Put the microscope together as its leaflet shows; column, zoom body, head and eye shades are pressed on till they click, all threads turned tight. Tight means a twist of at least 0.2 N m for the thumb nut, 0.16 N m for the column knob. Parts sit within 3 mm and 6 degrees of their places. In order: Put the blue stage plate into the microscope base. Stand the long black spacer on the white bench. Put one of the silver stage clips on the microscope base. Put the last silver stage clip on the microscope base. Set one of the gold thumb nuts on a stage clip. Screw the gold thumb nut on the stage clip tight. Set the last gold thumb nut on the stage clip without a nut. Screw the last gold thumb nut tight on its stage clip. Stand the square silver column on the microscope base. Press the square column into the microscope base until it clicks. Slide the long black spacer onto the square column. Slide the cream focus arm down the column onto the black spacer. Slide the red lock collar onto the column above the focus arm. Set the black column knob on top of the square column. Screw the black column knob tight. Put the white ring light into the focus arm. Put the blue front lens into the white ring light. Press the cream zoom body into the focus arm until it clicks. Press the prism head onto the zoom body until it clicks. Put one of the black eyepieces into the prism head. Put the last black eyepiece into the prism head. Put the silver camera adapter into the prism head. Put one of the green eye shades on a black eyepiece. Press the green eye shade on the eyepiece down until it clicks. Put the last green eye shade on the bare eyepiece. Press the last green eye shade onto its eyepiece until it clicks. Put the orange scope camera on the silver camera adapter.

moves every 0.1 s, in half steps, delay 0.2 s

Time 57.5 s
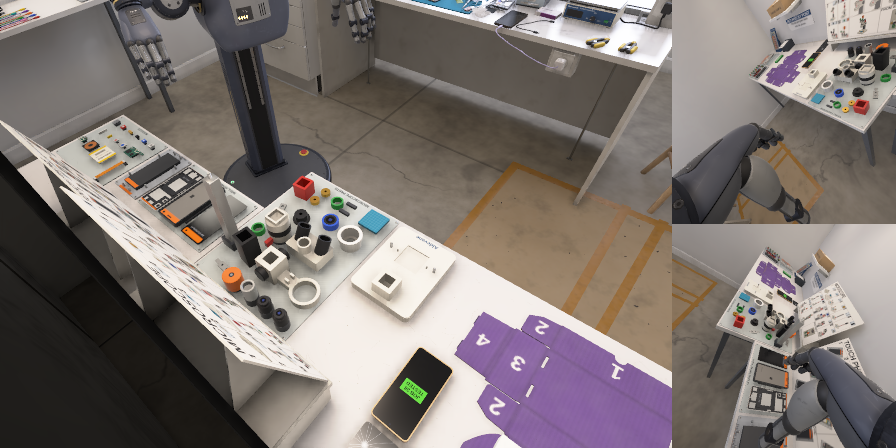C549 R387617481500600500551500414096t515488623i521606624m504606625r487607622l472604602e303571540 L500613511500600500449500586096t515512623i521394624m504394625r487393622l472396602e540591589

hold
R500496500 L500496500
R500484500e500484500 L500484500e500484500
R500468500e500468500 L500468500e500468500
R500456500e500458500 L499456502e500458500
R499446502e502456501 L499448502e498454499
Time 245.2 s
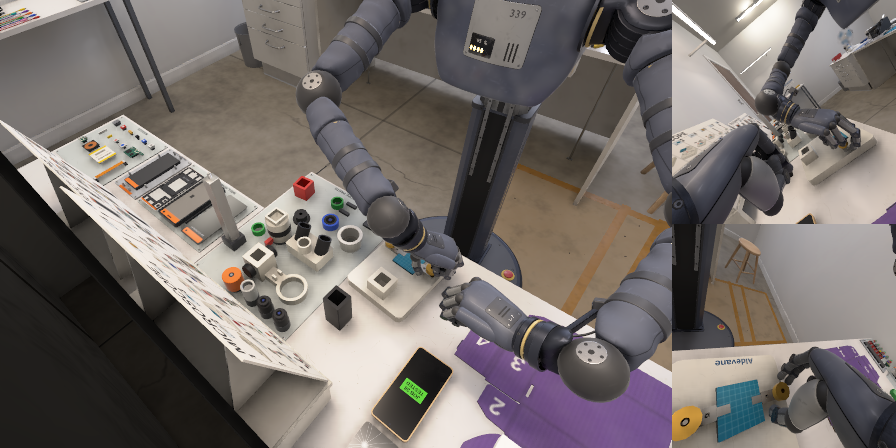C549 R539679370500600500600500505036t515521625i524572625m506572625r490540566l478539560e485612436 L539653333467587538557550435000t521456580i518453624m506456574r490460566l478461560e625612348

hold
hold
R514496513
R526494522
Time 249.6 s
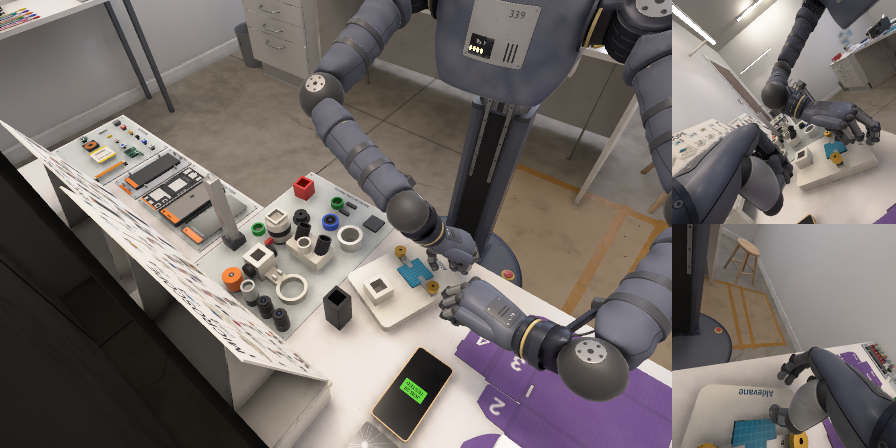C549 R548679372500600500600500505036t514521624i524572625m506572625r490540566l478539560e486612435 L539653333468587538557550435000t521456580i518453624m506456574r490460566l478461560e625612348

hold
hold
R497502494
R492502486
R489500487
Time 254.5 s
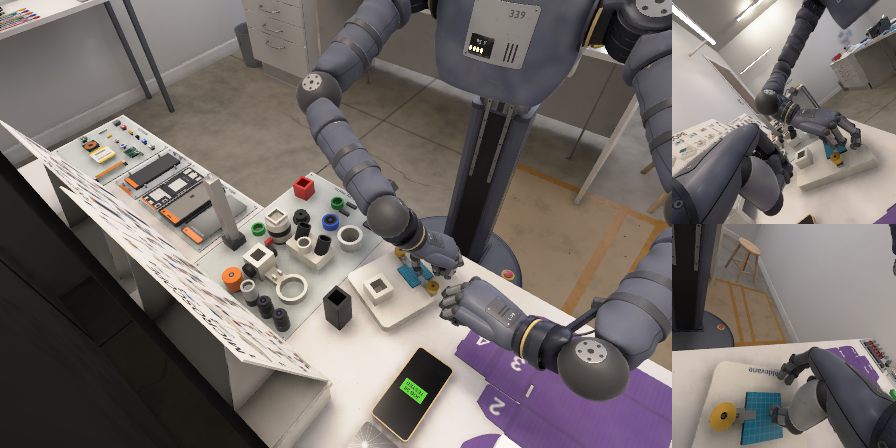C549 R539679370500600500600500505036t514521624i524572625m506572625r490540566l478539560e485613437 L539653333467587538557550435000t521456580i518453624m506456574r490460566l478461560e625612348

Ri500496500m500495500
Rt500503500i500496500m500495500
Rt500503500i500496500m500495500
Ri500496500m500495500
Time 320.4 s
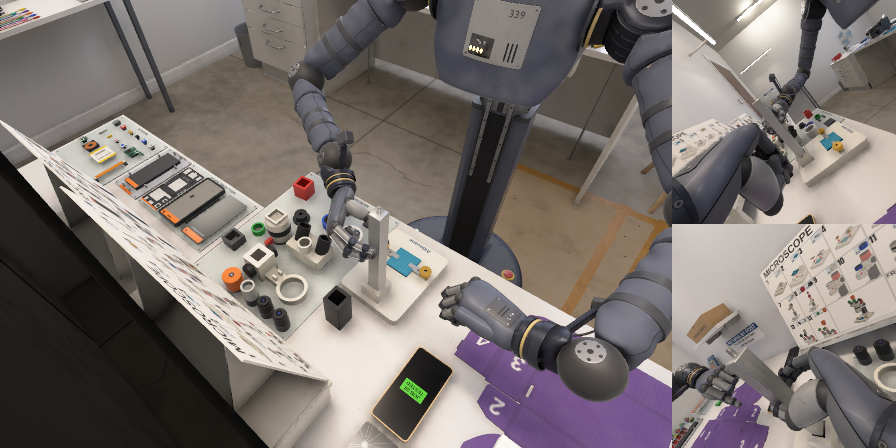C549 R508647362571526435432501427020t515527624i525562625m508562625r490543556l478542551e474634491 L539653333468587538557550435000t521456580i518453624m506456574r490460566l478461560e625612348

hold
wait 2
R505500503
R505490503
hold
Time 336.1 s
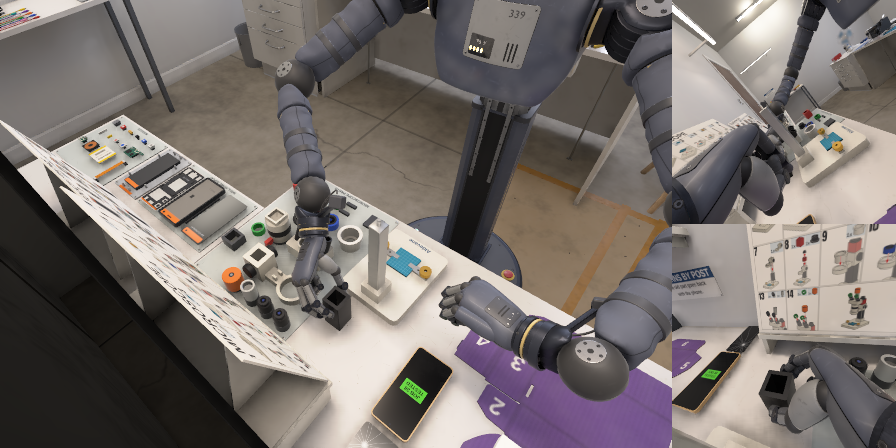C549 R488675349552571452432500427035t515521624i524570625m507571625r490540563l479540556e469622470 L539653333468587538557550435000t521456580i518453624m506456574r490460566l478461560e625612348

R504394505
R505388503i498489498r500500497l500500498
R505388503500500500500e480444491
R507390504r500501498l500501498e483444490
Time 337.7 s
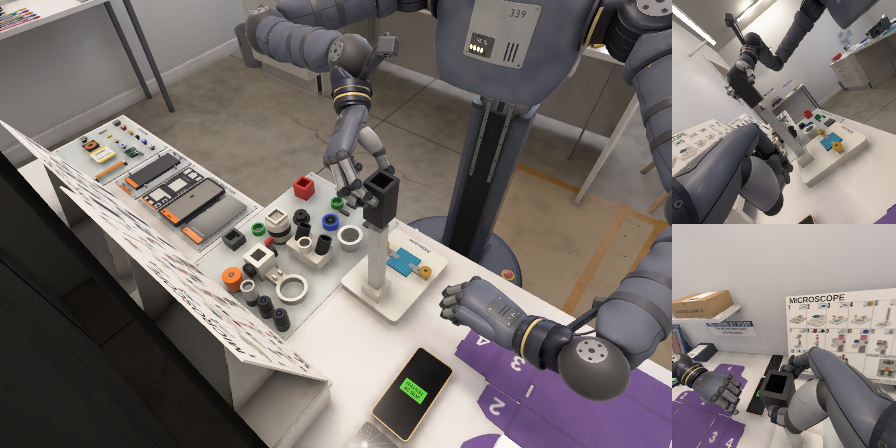C549 R508613362551571451431500428035t516520624i524570626m506571625r490543556l478542551e458595471 L539653333467587538557550435000t521456580i518453624m506456574r490460566l478461560e625612348

hold
hold
hold
hold
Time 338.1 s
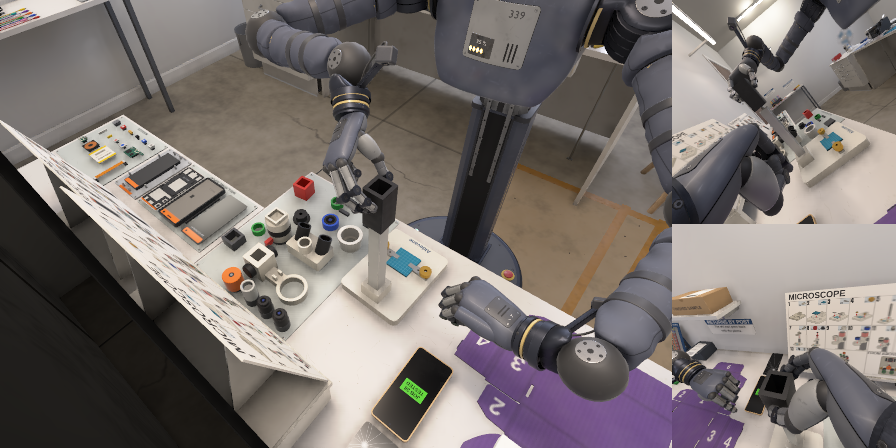C549 R508615362551571451431500428035t516520624i524570626m506571625r490543556l478542551e458595472 L539653333467587538557550435000t521456580i518453624m506456574r490460566l478461560e625612348

R502506504498504499500
R503512506496506500500
R503514506
R502514504500502500500
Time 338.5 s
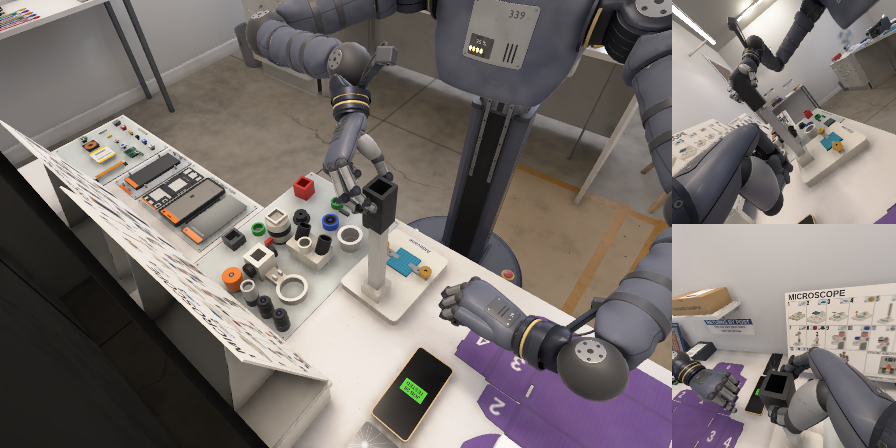C549 R508615362551571450430500428035t516520624i524570626m506571625r490543556l478542551e458596472 L539653333468587538557550435000t521456580i518453624m506456574r490460566l478461560e625612348

R503514502
R503514502
hold
hold
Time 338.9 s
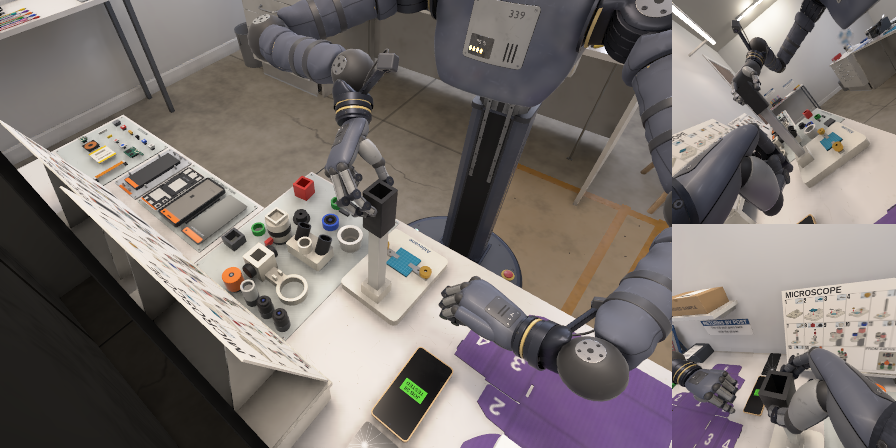C549 R508618362550570449429499430035t516520624i524570626m506571625r490543556l478542551e458598472 L539653333468587538557550435000t521456580i518453624m506456574r490460566l478461560e625612348

hold
hold
hold
R502528504
R502556504
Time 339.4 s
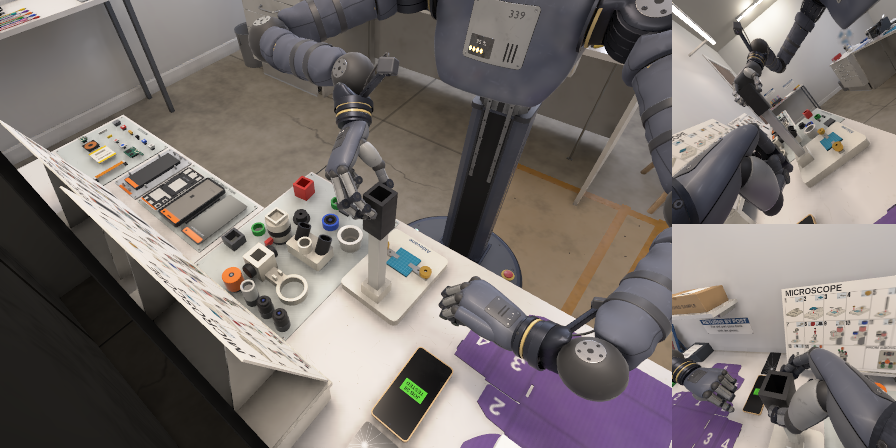C549 R508619362550570449429499430035t516520624i524570626m506571625r490543556l478542551e458599473 L539653333468587538557550435000t521456580i518453624m506456574r490460566l478461560e625612348

R501574503e510536503
R502576501e511538504
R503578502e512536503
R503576502
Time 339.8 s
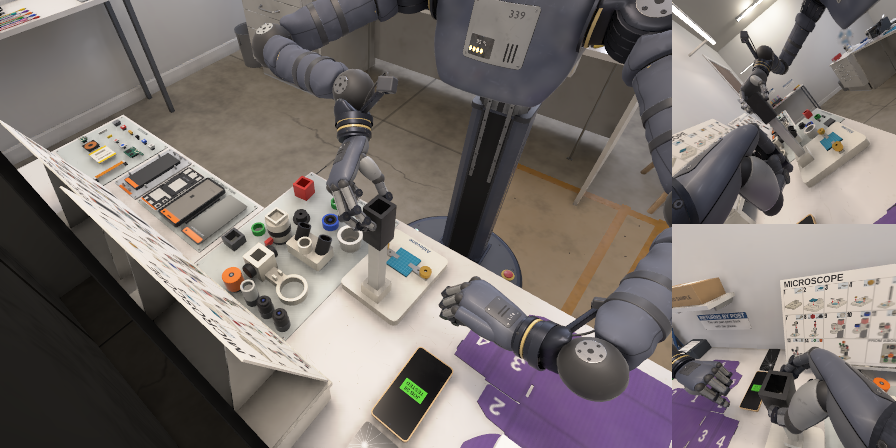C549 R508628362550570449429499430035t516521624i524570626m506571625r490543556l478542551e460604474 L539653333468587538557550435000t521456580i518453624m506456574r490460566l478461560e625613348

R501578503
R501578503
R502576504t501519496m500492497
R503572502t501514497i499492498m500494498e517534498
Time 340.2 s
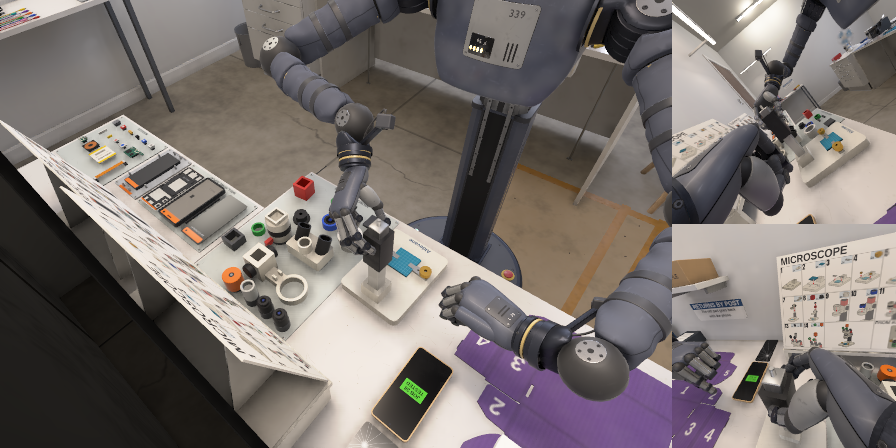C549 R508645362550570449429499430035t516521624i524570626m506571625r490543556l478542551e462612476 L539653333468587538557550435000t521456580i518453624m506456574r490460566l478461560e625612348

R503558502t500505499i500497499m500498499e514524496
R501542503t500499500i500501500m500501500e510518494
R501522503t500498500i500502500m500502500e506510494
Rt500497500i500503500m500503500e502502492
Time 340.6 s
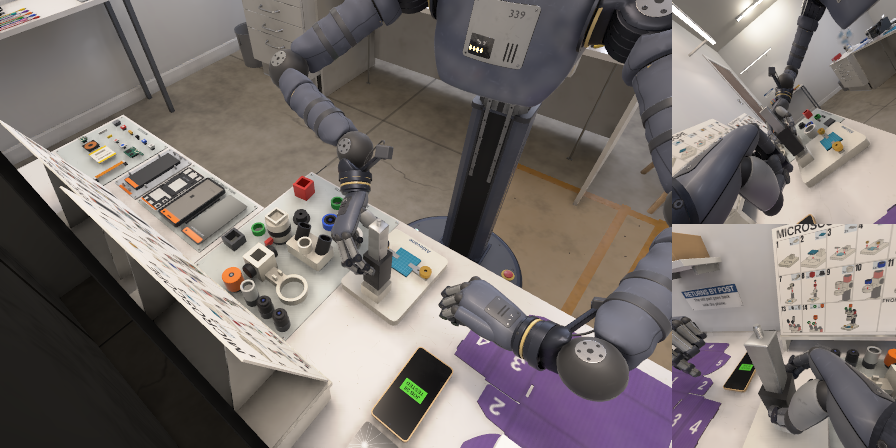C549 R508660362550570449429499430036t515520624i524571626m506571625r490543556l478542551e466620477 L539653333468587538557550435000t521456580i518453624m506456574r490460566l478461560e625612348

Rt500496500i500504500m500504500
Rt500492500i500510500m500508500r500498503l500499504
Rt500495500i500508500r500496505l500499503
Rr500499505l501498506
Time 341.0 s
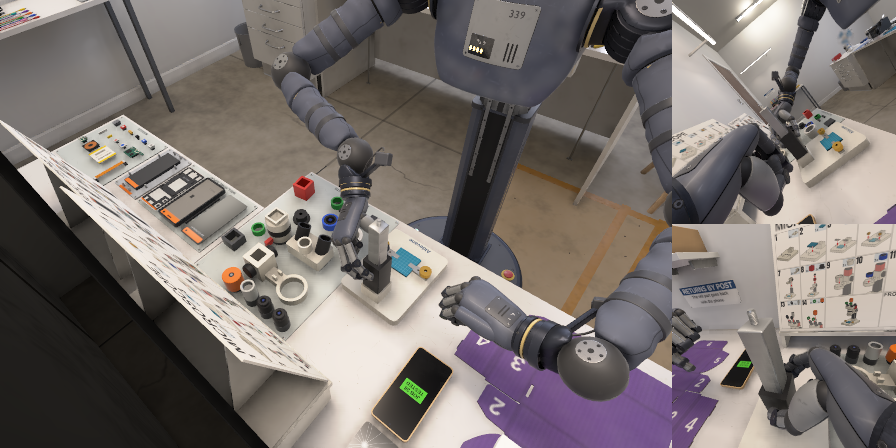C549 R508662362550570449429499430042t515517624i524574626m506574625r490543556l478542551e466621478 L539653333467587538557550435000t521456580i518453624m506456574r490460566l478461560e625612348

R500498504t500499500i500503500m500503500r500499503l500500503
R487480518t500494500i500506500m500507500r500500502l500500503
R474460533m500506500r500500502l500500502
R464452542500504500500t500496500r500500502
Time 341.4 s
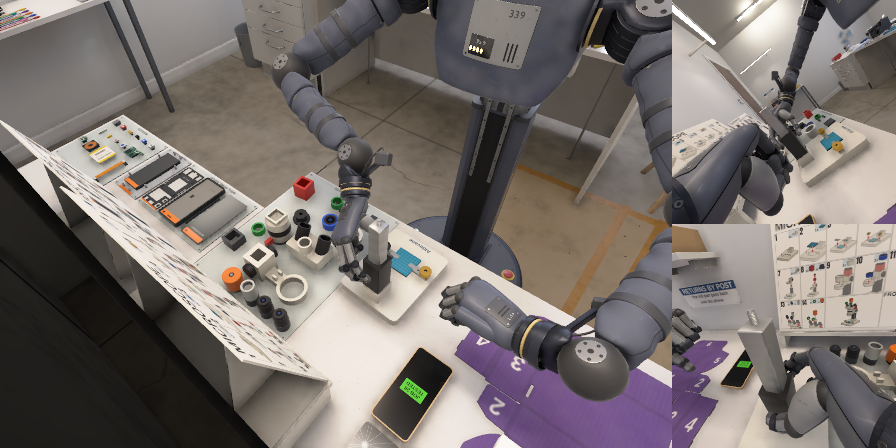C549 R508662362550570449429499430055t515512624i524582626m506581625r490541561l478540556e466621478 L539653333468587538557550435000t521456580i518453624m506456574r490460566l478461560e625612348

R458456540502510501500r500500502e478460529
R441476533508526507500r500500502l501500501e485472517
R428498528515542511500r500500502
R427512522519550511500r500500502
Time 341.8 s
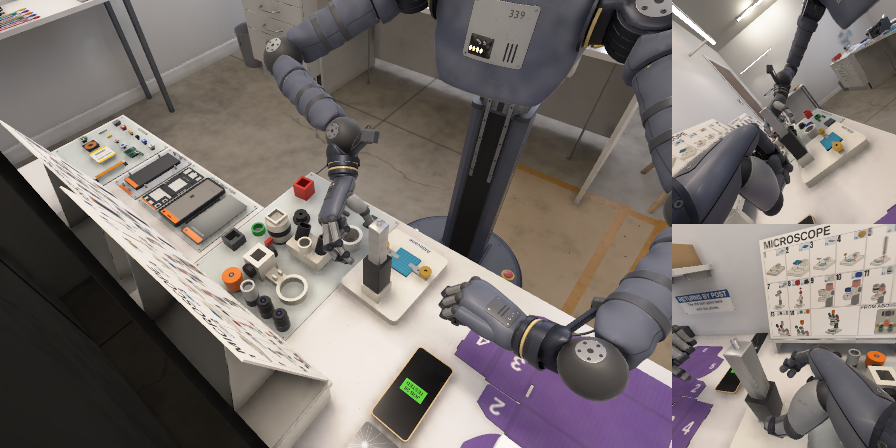C549 R500653369547570447426499433066t515506624i524587626m506587625r490540564l478540558e462614486 L539653333468587538557550435000t521456580i518453624m506456574r490460566l478461560e625612348

R433516519522554510500l500499501
R443516515523554509500
R449514512522554506500e510506439
R452514511523554504500e514504432
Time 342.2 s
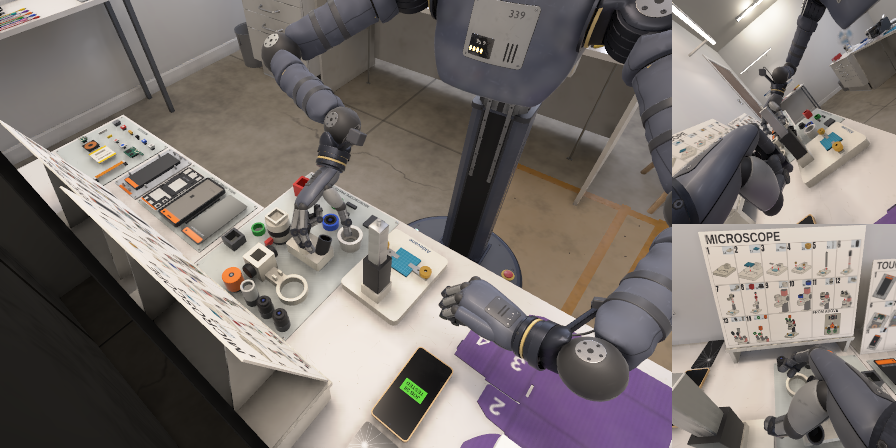C549 R484654374523580445408500461066t515506624i524587626m506587625r490540566l479539559e462614485 L539653333468587538557550435000t521456580i518453624m506456574r490460566l478461560e625612348

R455514511524554502500e518506429
R453514509524554498500e522508430
R450516510523554497500e523504432
R447518511522554494500e523502437
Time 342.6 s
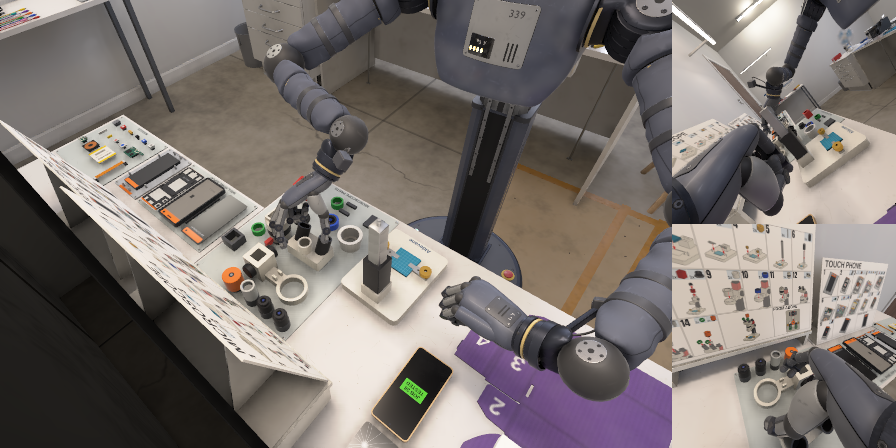C549 R472657376500589454400500499066t515506624i524587626m506587625r490540566l479539560e464615473 L539653333467587538557550435000t521456580i518453624m506456574r490460566l478461560e625612348

R442520512523554493500e524500435
R432524514521554492500e525496438
R426528515519552491500
R438536515514540492500
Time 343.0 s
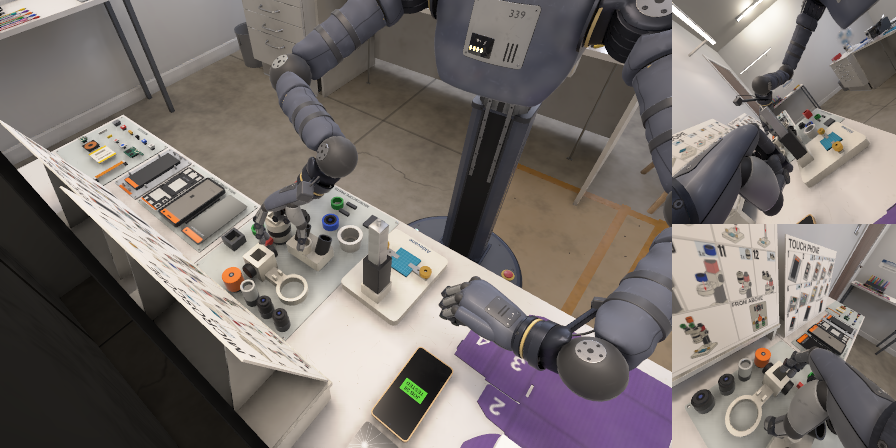C549 R460661379489595472407501538066t515506624i524587626m506587625r490540566l479539560e468616462 L539653333468587538557550435000t521456580i518453624m506456574r490460566l478461560e625613348

R458538513508526493500
R482526508504512498500
hold
R501502503500500500500
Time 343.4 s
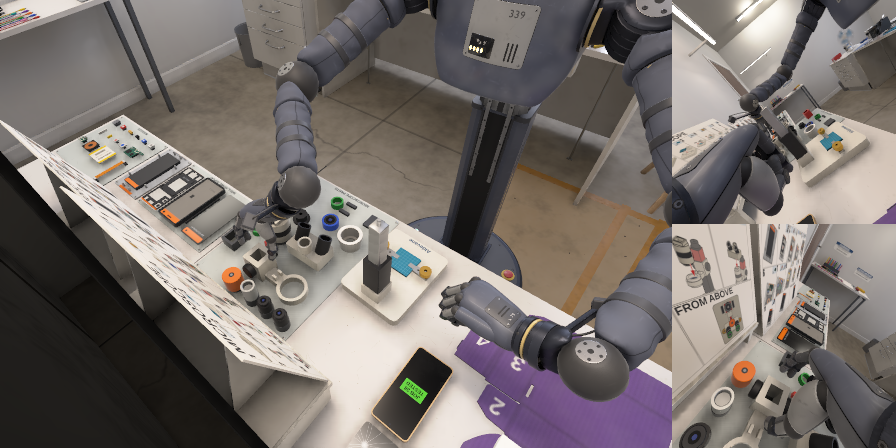C549 R446668381489598486423500564066t515506624i524587626m506587625r490540566l479539560e473615453 L539653333468587538557550435000t521456580i518453624m506456574r490460566l478461560e625612348

R501500503
hold
hold
hold
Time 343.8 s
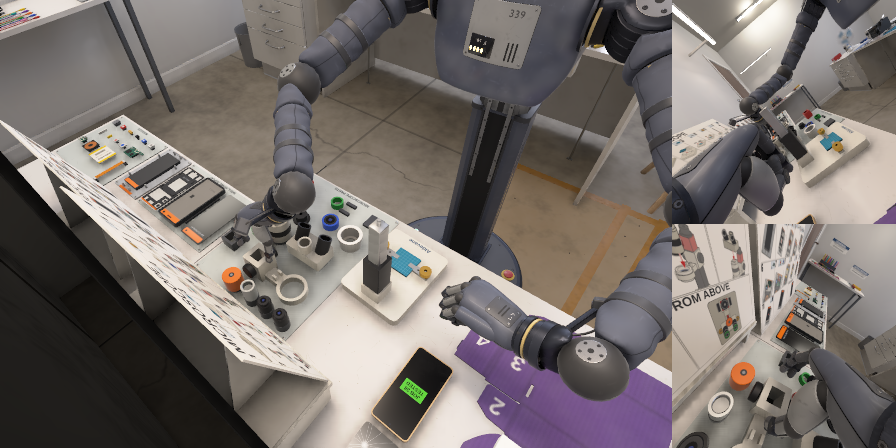C549 R446669381489599487424500565066t515506624i524587626m506587625r490540566l479539560e473616453 L539653333468587538557550435000t521456580i518453624m506456574r490460566l478461560e625612348

R502516504
R502532504t500504500i500498500m500496500
R502540504t500505500i500497500m500495500
R502532501m500495500
R502520501t500504500i500496500m500495500
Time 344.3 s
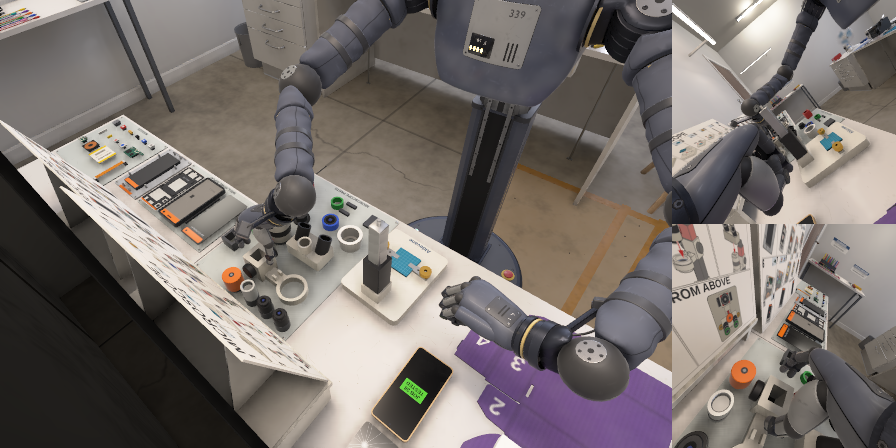C549 R446672381489599487424500565065t515507624i524587626m506586625r490540566l479539560e474617453 L539653333467587538557550435000t521456580i518453624m506456574r490460566l478461560e625612348

Rt500504500i500496500m500495500
Rt500504500i500496500m500495500
Rt500504500i500496500m500495500
Rt500504500i500495500m500499500
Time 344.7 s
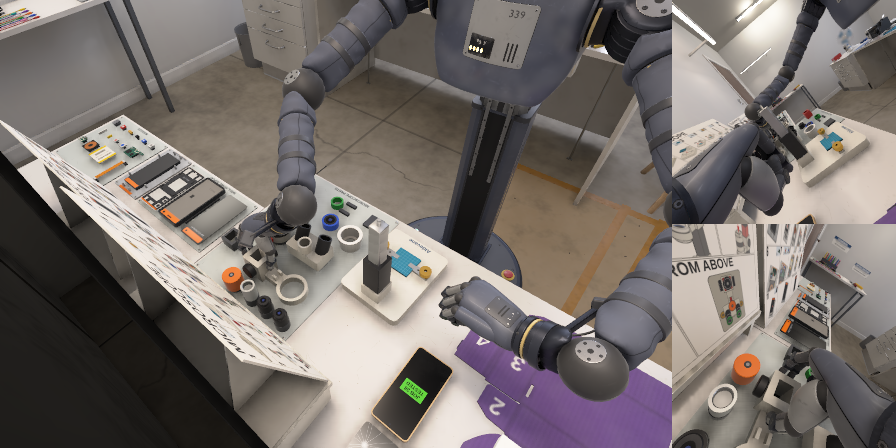C549 R446677381489599487424500565053t515512624i524582626m506580625r490540566l479539560e475619452 L539653333468587538557550435000t521456580i518453624m506456574r490460566l478461560e625612348

Rt500499500i500494500m500501500
Ri500494500
Rt500504499i500498499m500497499
Rt501513498i499494498m500493498r500500498l500501498
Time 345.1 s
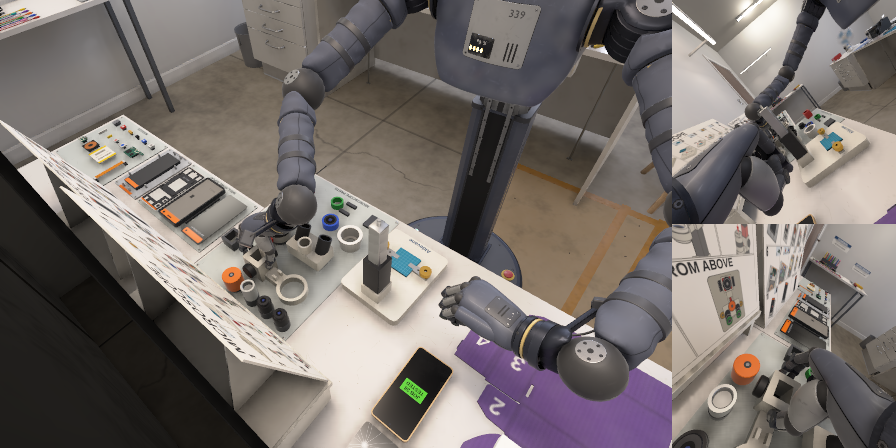C549 R446677381489599487424500565049t515514625i524577626m506578626r490540566l479539560e475619452 L539653333468587538557550435000t521456580i518453624m506456574r490460566l478461560e625612348

Rt501522496i499491498m500490497r500500497l501500497
R502494504t501522496i499489498m500490498l501501497
R502466504499494502500t501522496i499488498m500489498r500500497l501501497
R502434504499486502500r500500497
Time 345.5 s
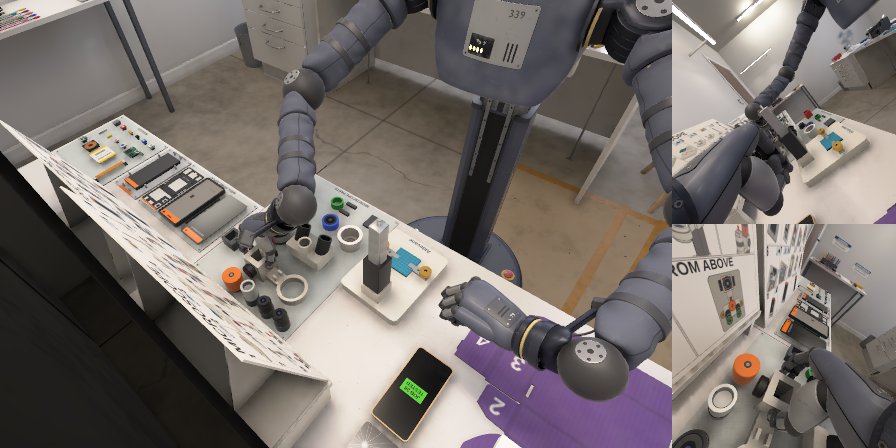C549 R446677381489599487424500565045t515516624i524576625m506576625r490540564l479539558e475619452 L539653333468587538557550435000t521456580i518453624m506456574r490460566l478461560e625612348

R506404501500476500500t502522496r500500497l500500498e470458512
R514388499500468500500r500500497l500500498e466450515
R529384494498460499500e470452515
R544394488501454498500r500501497l500501498e478456510
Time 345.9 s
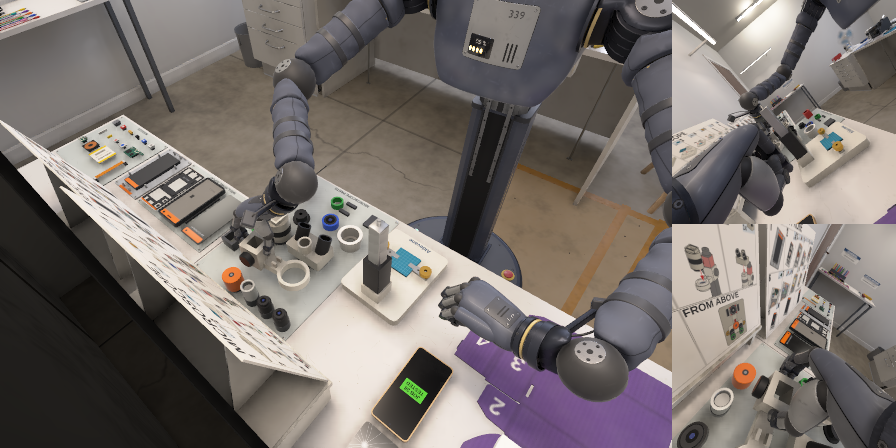C549 R446663381490598486416500555045t514516624i524575625m507576625r490540561l479540555e471614455 L539653333468587538557550435000t521456580i518453624m506456574r490460566l478461560e625612348

R558404483501448498500e484460504
R568414479500444500500e488466500
R574424476498442499500t503522496r499501498l500501498e493472496
R579434476499442497500e496472491
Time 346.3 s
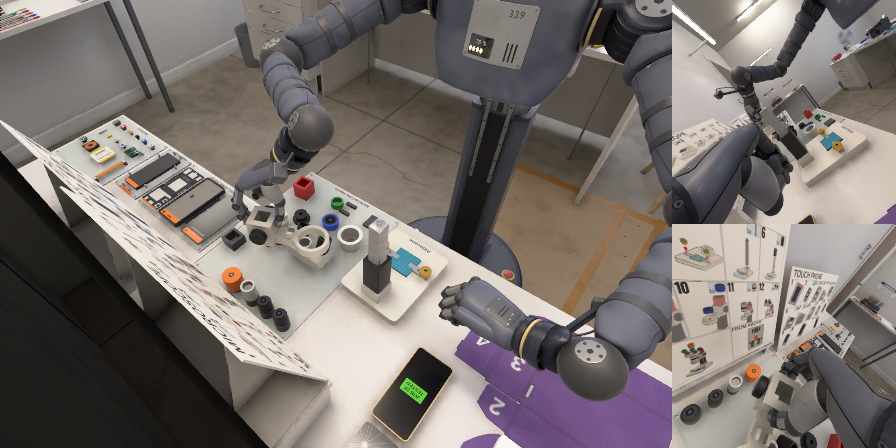C549 R456641378496599484402500522045t514516624i524575625m507576625r490541558l479541553e465605459 L539653333468587538557550435000t521456580i518453624m506456574r490460566l478461560e625612348

R582440474501442498500e499474486
R585444473500442500500e501476482
R591442472498442499500e505476475
R593442471499446497500e510474467
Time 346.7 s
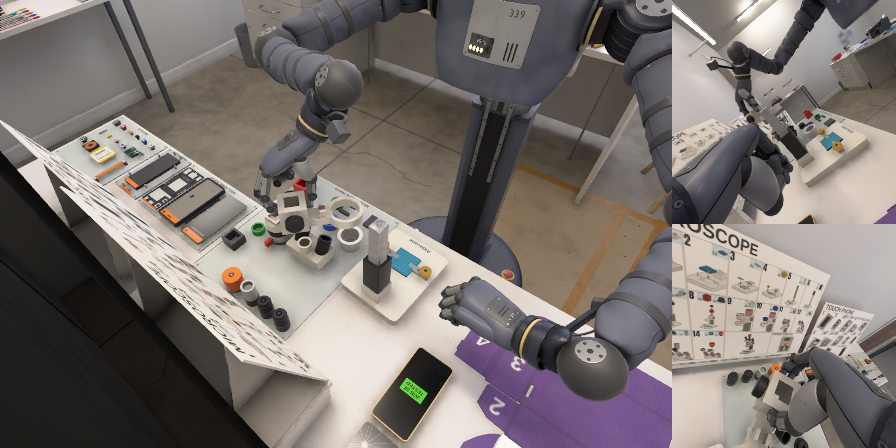C549 R473627372504599484402500479045t515516624i524575625m507576625r490542556l478542551e463599459 L539653333468587538557550435000t521456580i518453624m506456574r490460566l478461560e625612348

R594442469501450498500e515474458
R595446468500456500500e522478450
R597458469500462500500e525480450
R591476472499468497500
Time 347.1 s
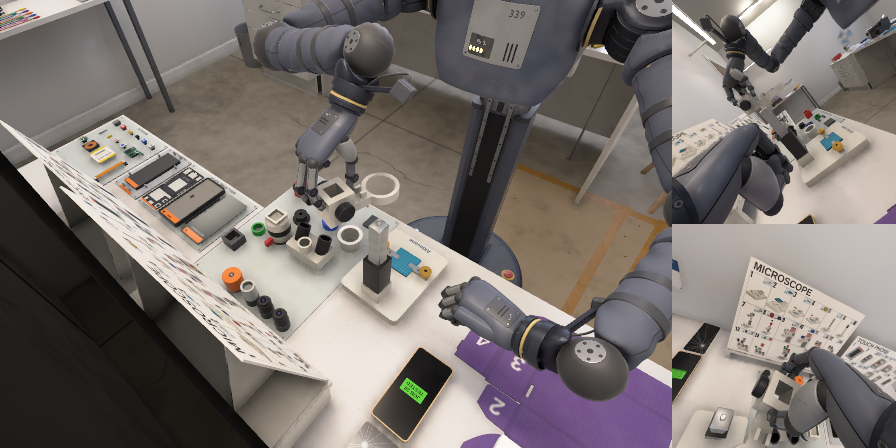C549 R493616366510599487417501444045t515516624i524575625m507576625r490542556l478542551e465593453 L539653333468587538557550435000t521456580i518453624m506456574r490460566l478461560e625612348

R560510484501480498500
R526536495500490500500
R505532503
R500512504
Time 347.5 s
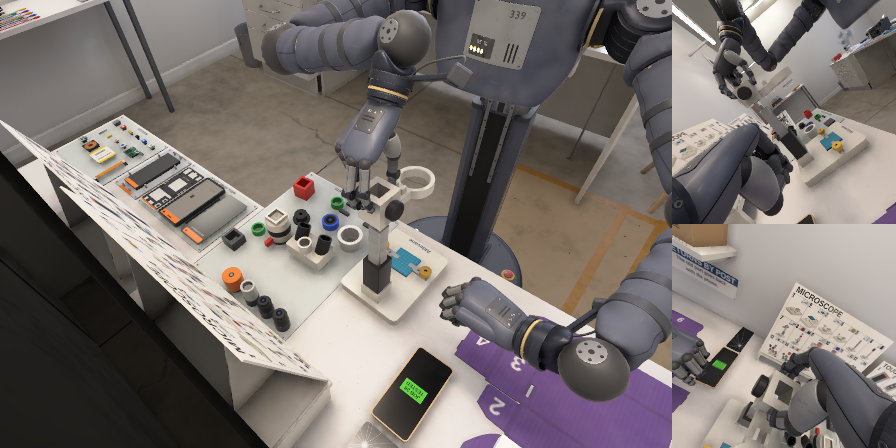C549 R509614361512599489430501428045t516516624i524575625m507575625r490542556l478542551e470591444 L539653333467586538557550435000t521456580i518453624m506456574r490460566l478461560e625613348

hold
hold
R502498504501500498500
R501498503
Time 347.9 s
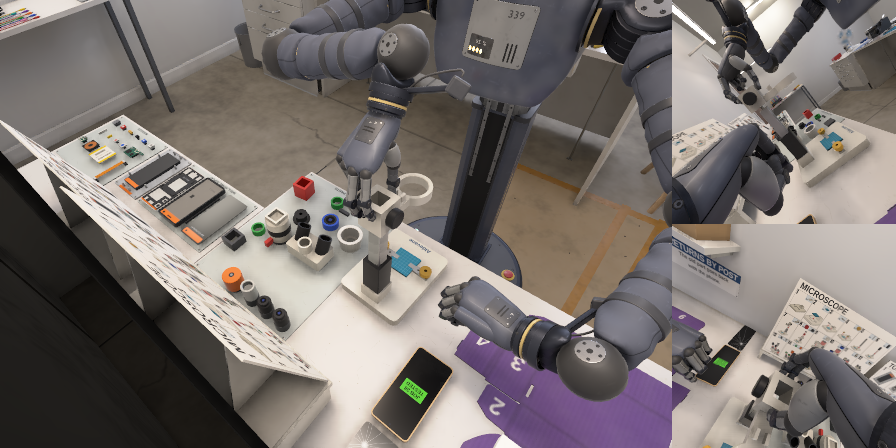C549 R508617361512599489431500428045t516516624i524575625m507575625r490542556l478542551e470594445 L539653333468587538557550435000t521456580i518453624m506456574r490460566l478461560e625612348

hold
hold
hold
hold
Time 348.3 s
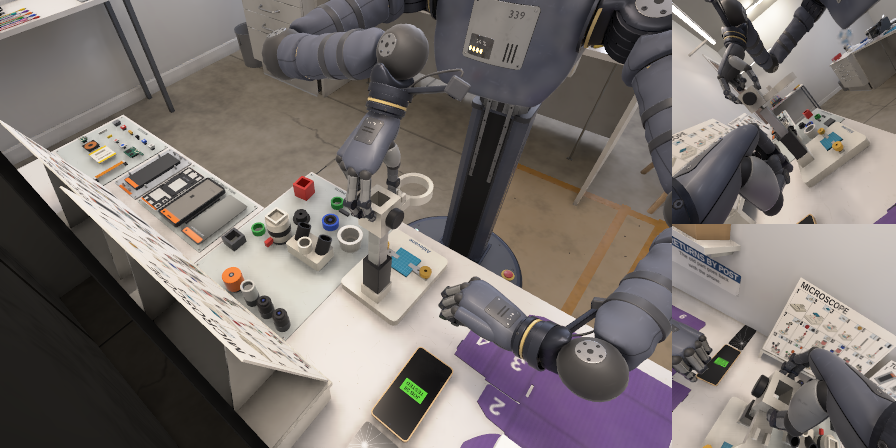C549 R508617361513599489431501428045t516516624i524575625m507575625r490542556l478542551e470594445 L539653333468587538557550435000t521456580i518453624m506456574r490460566l478461560e626613348

hold
R502504504503500502500
R504510505505500503500i499490499m499490497r500501500
R505512503505500503500
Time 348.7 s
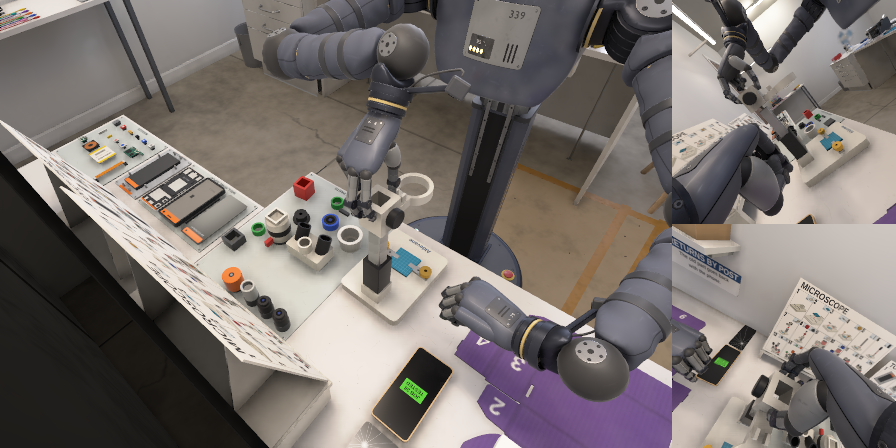C549 R508617361513599489431501428045t516516624i524575625m507575625r490542556l478542551e470594445 L539653333468587538557550435000t521456580i518453624m506456574r490460566l478461560e625613348

R503510502
R501510503
R500510504
R501506505
